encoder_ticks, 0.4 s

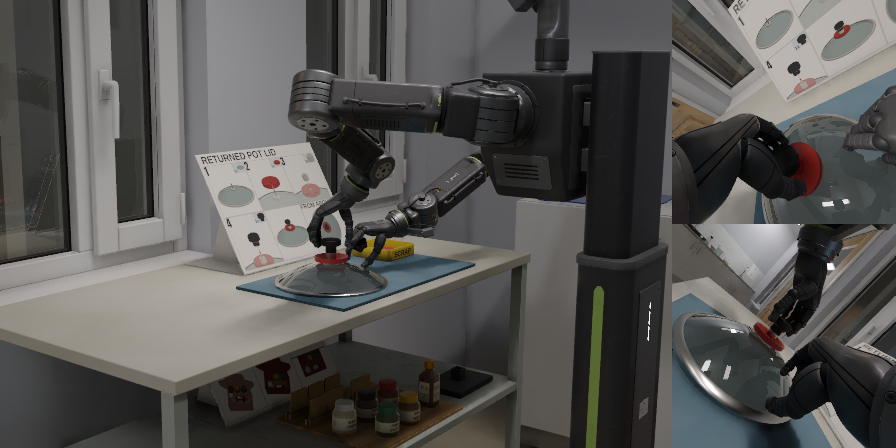R joints 69 33 -110 101 -44 -14 114, 477 48 44, 25 47 -85, 40 75 53, 19, tips 13 17 105, 13 62 105, 5 36 62, -8 34 55, -18 32 50. L joints 98 37 -122 122 47 -77 119, 474 138 100, -3 -3 -100, -93 -37 4, 48, tips 13 -9 105, 18 -70 105, 3 -70 105, -11 -70 102, -23 -72 92. Torso joints 675. Base. Camera -732 1701 494, 60 -78 -18, -79 -61 0
2831,2427,797,3194,1549,1885,3343,19,13,17,105,13,62,105,5,36,62,-8,34,55,-18,32,50,3169,2466,662,3432,2581,1171,3404,48,13,-9,105,18,-70,105,3,-70,105,-11,-70,102,-23,-72,92,675,0,0,2048

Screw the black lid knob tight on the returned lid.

2826,2425,800,3191,1545,1885,3344,21,14,16,104,13,62,105,5,36,62,-8,34,55,-17,32,50,3286,2200,520,3208,3065,1103,3888,49,13,-8,105,18,-70,105,3,-70,105,-11,-69,102,-23,-72,92,675,0,0,2048
